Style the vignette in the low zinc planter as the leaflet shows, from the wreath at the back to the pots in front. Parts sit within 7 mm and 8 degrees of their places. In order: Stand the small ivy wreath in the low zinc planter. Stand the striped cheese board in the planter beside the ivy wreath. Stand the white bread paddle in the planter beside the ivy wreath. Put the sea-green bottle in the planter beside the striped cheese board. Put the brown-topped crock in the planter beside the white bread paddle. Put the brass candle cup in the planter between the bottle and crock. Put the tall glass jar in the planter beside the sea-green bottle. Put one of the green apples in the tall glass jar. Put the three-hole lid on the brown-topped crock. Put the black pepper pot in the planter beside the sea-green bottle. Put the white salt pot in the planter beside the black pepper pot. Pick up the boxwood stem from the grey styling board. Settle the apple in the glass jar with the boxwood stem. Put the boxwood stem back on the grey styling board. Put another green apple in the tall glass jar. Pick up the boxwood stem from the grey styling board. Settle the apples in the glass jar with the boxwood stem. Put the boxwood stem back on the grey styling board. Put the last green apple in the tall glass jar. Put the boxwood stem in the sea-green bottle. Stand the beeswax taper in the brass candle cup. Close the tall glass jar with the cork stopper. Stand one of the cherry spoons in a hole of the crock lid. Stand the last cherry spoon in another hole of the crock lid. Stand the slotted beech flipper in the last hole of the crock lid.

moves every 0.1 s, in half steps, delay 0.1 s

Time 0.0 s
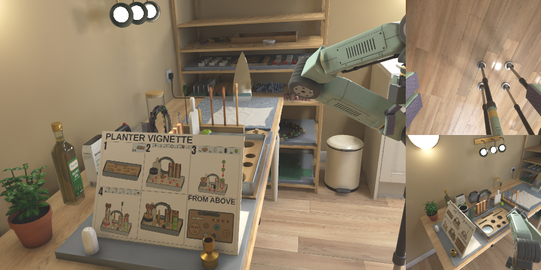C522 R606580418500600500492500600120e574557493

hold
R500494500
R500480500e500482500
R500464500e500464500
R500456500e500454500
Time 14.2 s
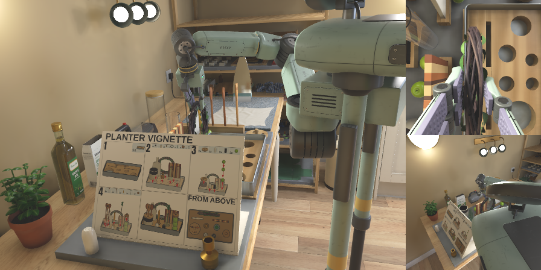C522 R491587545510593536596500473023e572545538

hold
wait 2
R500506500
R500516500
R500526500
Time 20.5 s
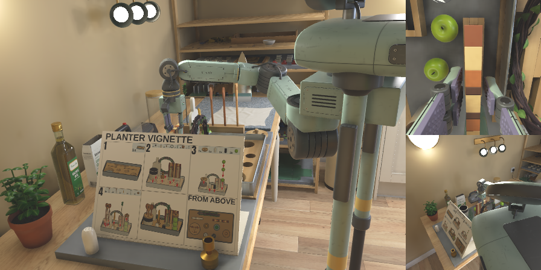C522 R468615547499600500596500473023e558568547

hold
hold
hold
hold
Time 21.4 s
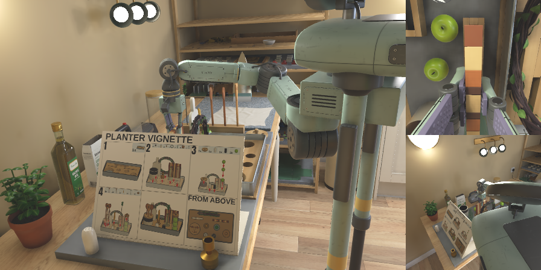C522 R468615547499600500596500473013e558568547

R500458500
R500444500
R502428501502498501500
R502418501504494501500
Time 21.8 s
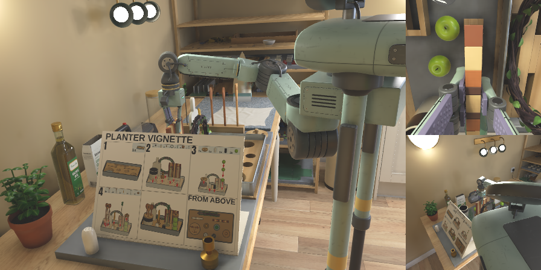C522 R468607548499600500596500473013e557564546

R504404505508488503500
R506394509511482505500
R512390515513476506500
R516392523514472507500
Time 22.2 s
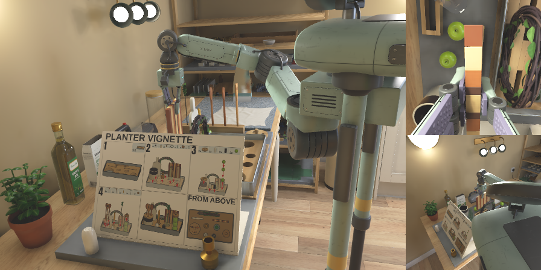C522 R469588549497600504598504481013e557555542

R525408535514472507500
R531422547514472507500
R539448554513476506500
R547466562511480505500
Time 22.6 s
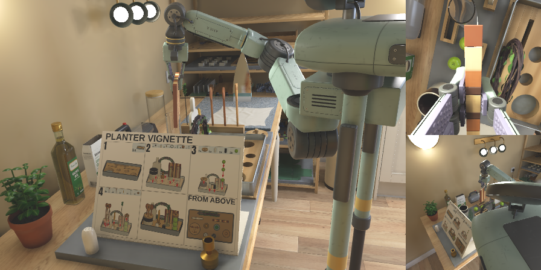C522 R474568556490599513599510502013e561547539

R561476571509486504500
R572478569505490503500
R580476550502498501500
R579476526498504499500
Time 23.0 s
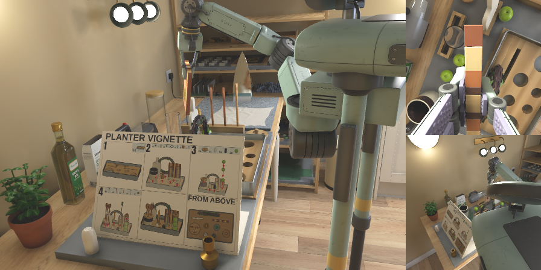C522 R486562570485597518598513514013e571548540

R572480507498508496500
R565484495495510497500
R551492488495510497500
R539502485495508497500
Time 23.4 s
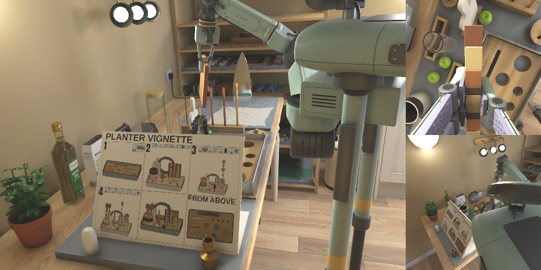C522 R501558573487598517599512510013e581547538

R524520485495510497500
R517542489492514497500
R510568492489520495500
R510590492486526493500
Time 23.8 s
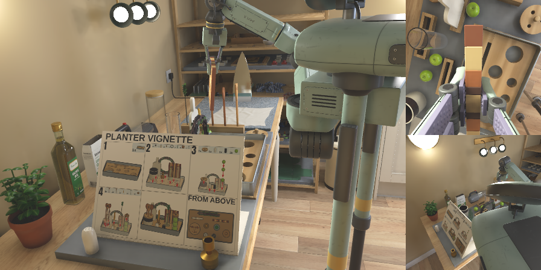C522 R508562570490599514599510501013e587549538

R507602493484528492500e518520505
R505604496486528493500e517518504
R504596498489522495500e514526507
R501582498492514497500
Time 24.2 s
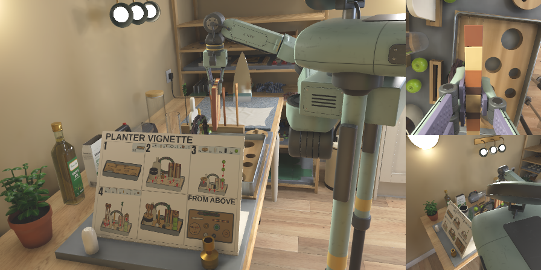C522 R509583569497600505598503480013e591555540

R501566498494508498500
R501550498497506498500
R500532500
R500518500
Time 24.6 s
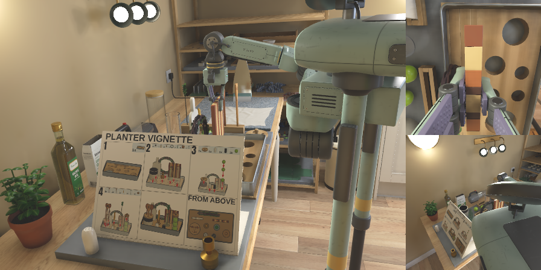C522 R509598569500600500596500473013e593561542

R500508500
hold
hold
hold
hold
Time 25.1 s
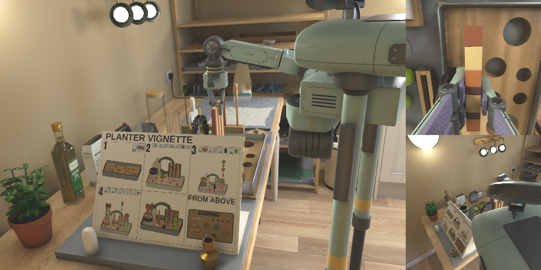C522 R509601569500600500596500473013e593562542

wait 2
R500508500
R498516499
R499526497
R499528497
R501524498
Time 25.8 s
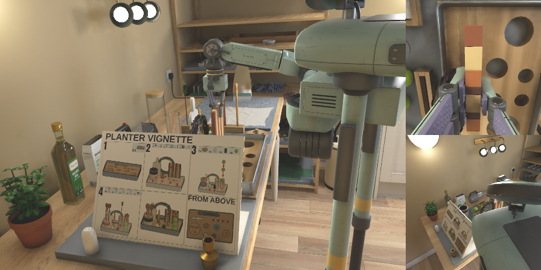C522 R509604568500600500596500473013e593564543

R500514500
R500506500
hold
hold
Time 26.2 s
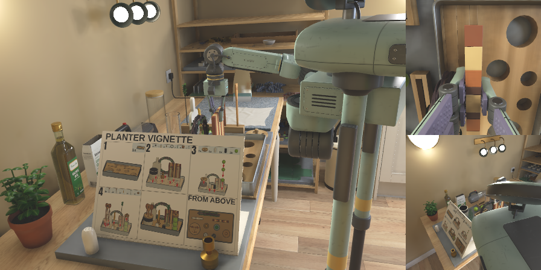C522 R509608568500600500596500473013e594566543

hold
R500506500
R500516500
R500524500
R500524500
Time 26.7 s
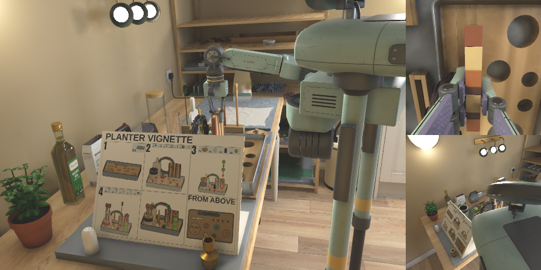C522 R509609568500600500596500473013e594567543

R500518500
R500512500
R500506500
hold
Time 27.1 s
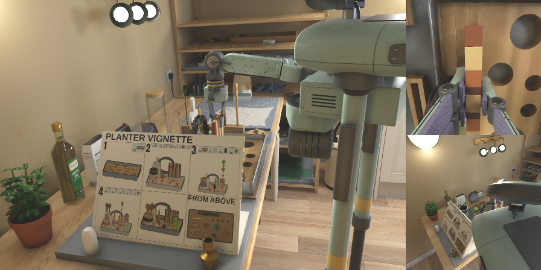C522 R509614568500600500596500473013e595569544

hold
R500502500500500500514
hold
hold
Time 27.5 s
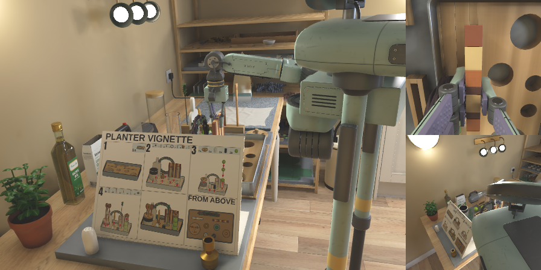C522 R509614568500600500596500473014e595569544

hold
hold
hold
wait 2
R500490500
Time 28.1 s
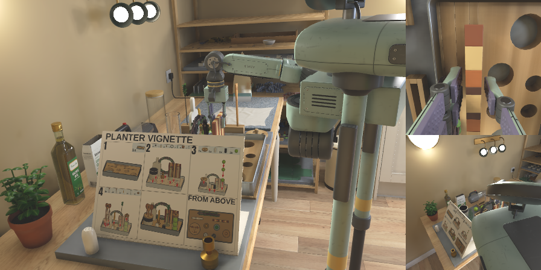C522 R509614568500600500596500473028e595569544

R500476500
R500454500
R500438500500500500512
R497428505
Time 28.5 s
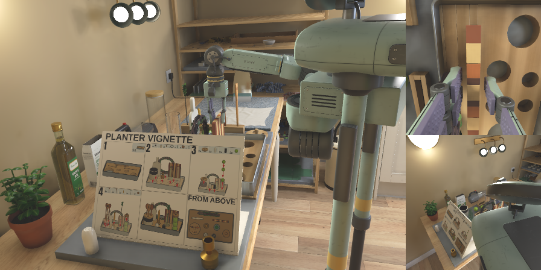C522 R509607568500600500596500473028e594566543

R492432512503500499500
R482442531506500499500
R470450549507500497500
R459460569508500498500
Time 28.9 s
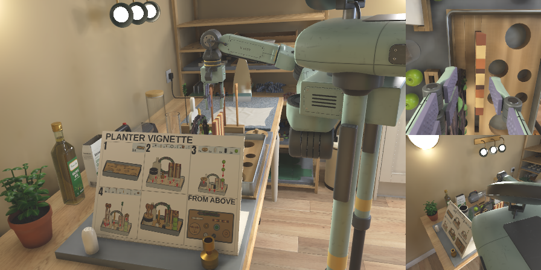C522 R507593573500600502596501473040e589559542

R453466579511500498500
R454474580511500498500
R455480576509500497500
R453480579511500498500
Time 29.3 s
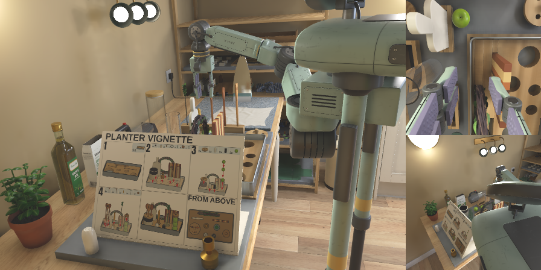C522 R497587589502600508596500473040e573555543

R450480582513500499500
R454486577511500498500
R460496567511500498500
R472514549
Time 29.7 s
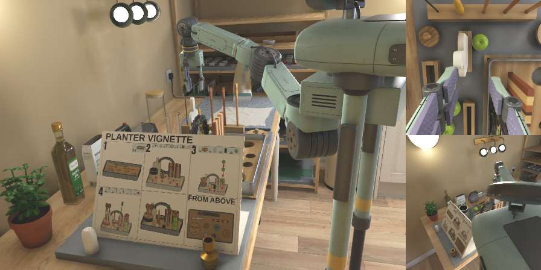C522 R487583605504599513596500473040e551554541

R482524534
R491526518
R494520508
R498512503503500499500
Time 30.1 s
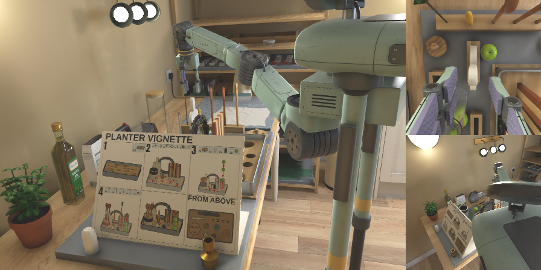C522 R484587610504599516596501473040e540557539

hold
R500500500
hold
hold
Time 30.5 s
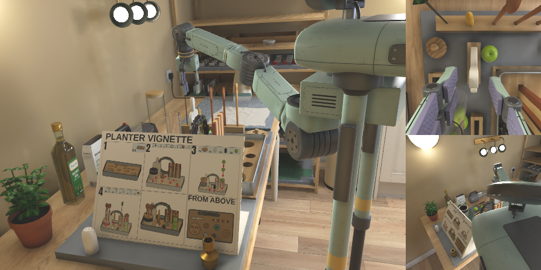C522 R483588611504599517596501473040e541557540

R500510500
R502522501
R502538501501498498500
R500550500
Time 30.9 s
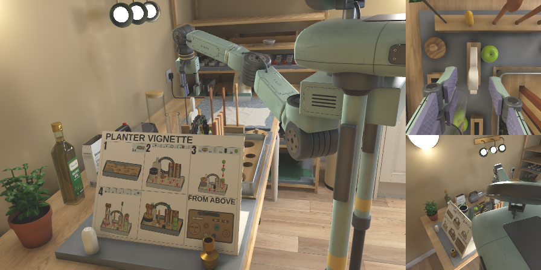C522 R484591611504598517596501473040e543558541

R500552500
R500548500
R500534500
R500522500
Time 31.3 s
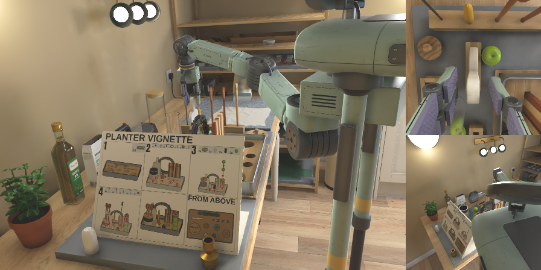C522 R484602611505598517596500473040e548562544

R500508500
hold
hold
R500500500500500500460
hold
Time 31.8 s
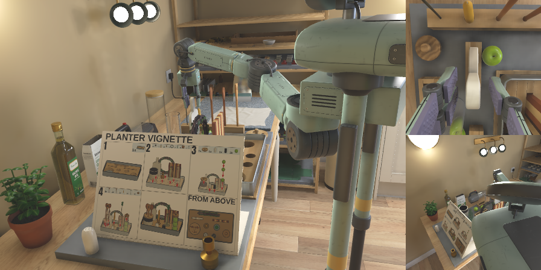C522 R484603611504598517596500473040e549564544

hold
hold
hold
hold
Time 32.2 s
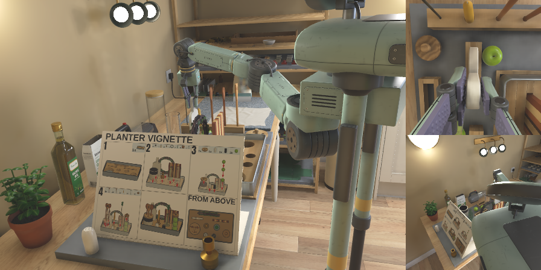C522 R484603611505598517596500473014e549564544

hold
hold
hold
hold
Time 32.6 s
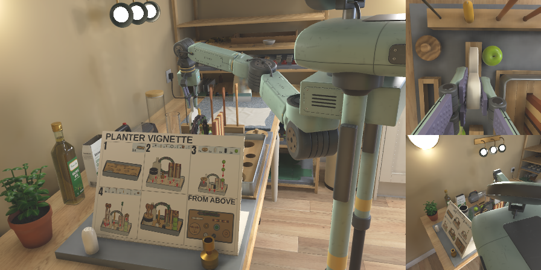C522 R484604611505598517596500473014e549564544

hold
hold
R500490500
R500478500
R500460500
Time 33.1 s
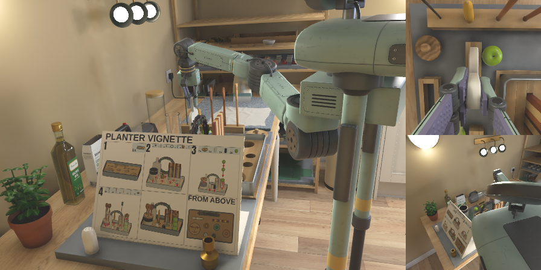C522 R484603611505598517596500473013e549564544

R501448498
R504440498
R512436496
R531436489
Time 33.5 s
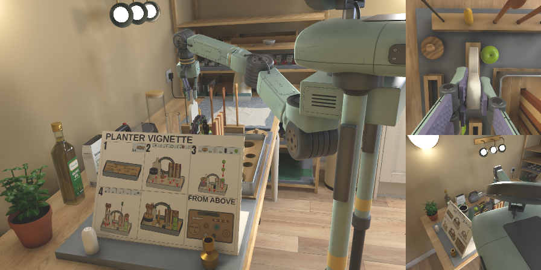C522 R484593611505598517596500473013e545559542

R554442483503500499500
R578452477504502501500
R593462472506502502500
R602476469506500502500
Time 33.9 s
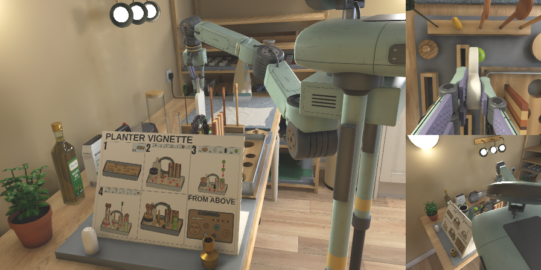C522 R494581607504598520596501473013e557552541

R603484467504500501500
R604492466506500499500
R600496461507500500500e615510478
R597498451506500502500e613526478
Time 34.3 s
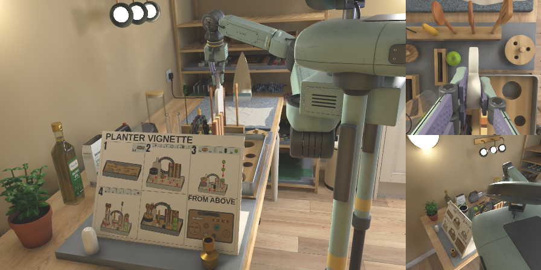C522 R516577601504597525596503473013e585549539

R587500445504502501500e600524472
R569504435503502499500e584512467
R547508428
R519510424500500500500
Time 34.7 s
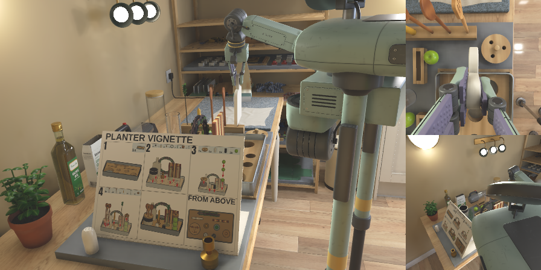C522 R534577590503595531596506473013e607553533

R495514417
R472516412497500501500
R456516406496500499500
R446514404493500500500e472500517
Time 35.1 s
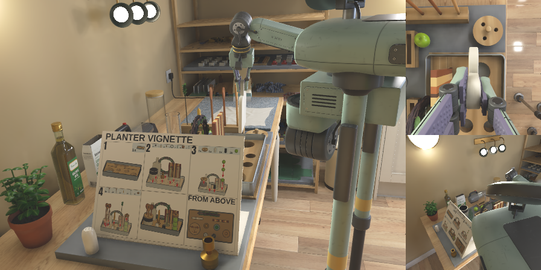C522 R534580572503595531596506473013e614553529

R442512406491500499500
R437512406490500501500e450500529
R435508409490500501500e444494527
R431506412490500501500
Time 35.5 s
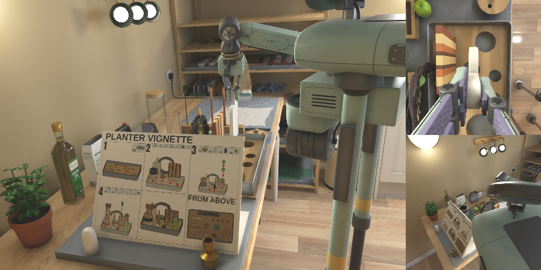C522 R523583553504596526596504473013e606552533

R430506413491500499500
R431506416491500499500
R433506417493500500500
R440508427494500501500
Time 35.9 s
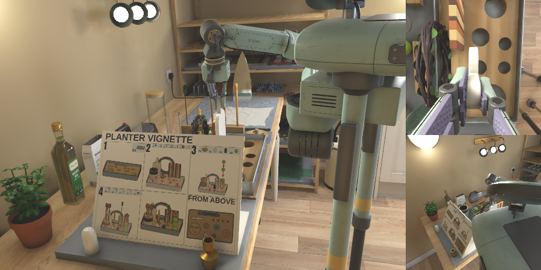C522 R509584534505598520596501472013e592547536

R449512440496500499500
R460516452
R470516466
R484514480499500502500
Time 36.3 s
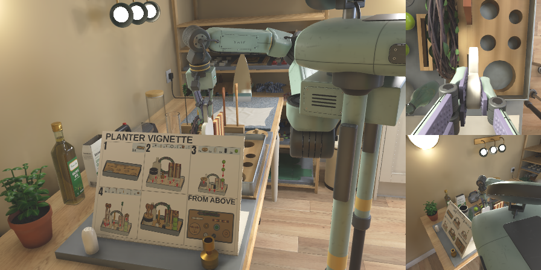C522 R498587521506598518596499472013e579543537

R492512490e489516509
Re493518510
R498502499
hold
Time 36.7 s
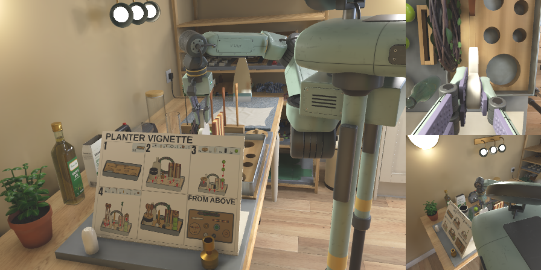C522 R496589518505598517596500472013e576545538

hold
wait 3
R500508500
R498518499
R497526501
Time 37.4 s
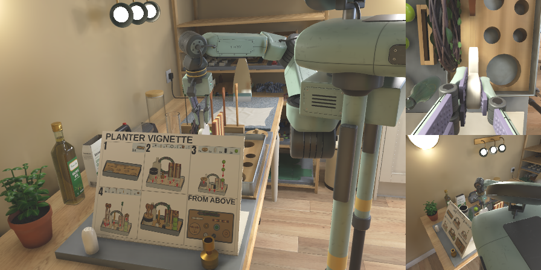C522 R496590518505598517596500472013e576545538

R497530501
R498526499
R500516500
R500506500
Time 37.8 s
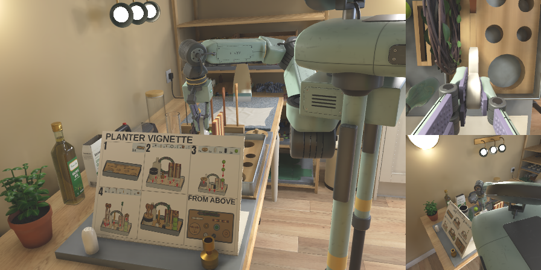C522 R495596518505598517596500472013e576548539

hold
hold
R500508500
R500516500
R500524500
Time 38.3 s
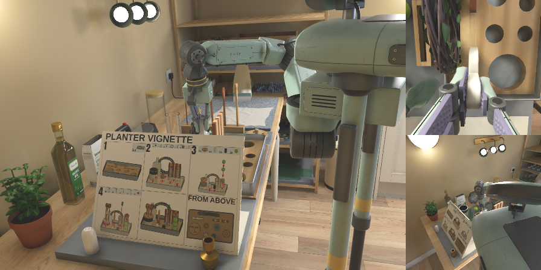C522 R495597518505598517596500472013e576548540

R500524500
R500520500
R500514500
hold
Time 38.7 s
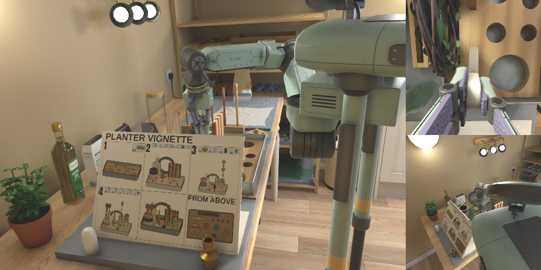C522 R495602518505598517596500472013e576550541

R500502500
hold
hold
R500502500500500500515
hold
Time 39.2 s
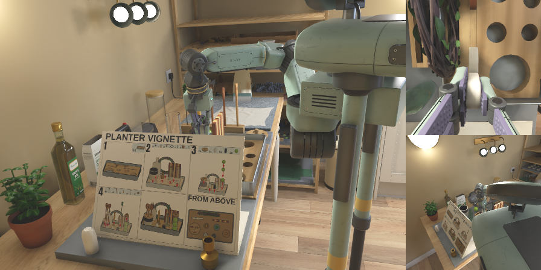C522 R495603518505598517596500472013e576550541

R500502500
hold
hold
hold
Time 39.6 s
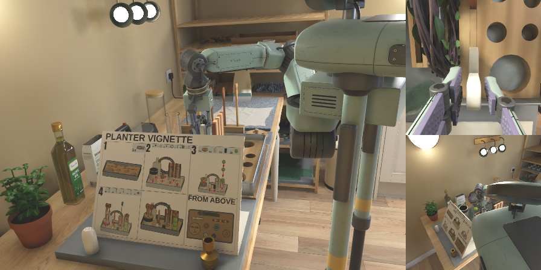C522 R495603518505598517596500472028e576550541

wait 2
R500490500
R500476500
R500456500
R500440500
R498432499
